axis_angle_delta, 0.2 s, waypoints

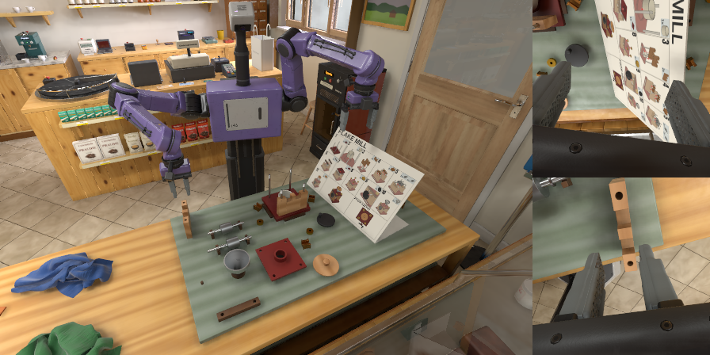R 498 -287 197, 0 0 -100, 13 -99 0, 36. L 459 365 379, 0 0 -100, 0 100 0, 94. Base. Camera 1300 -119 816, -79 14 -59, 18 98 -1

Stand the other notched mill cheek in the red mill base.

right position: -0.1 -0.1 -1.7
left position: 0.0 0.0 0.0
base: 0.0 0.0 0.0
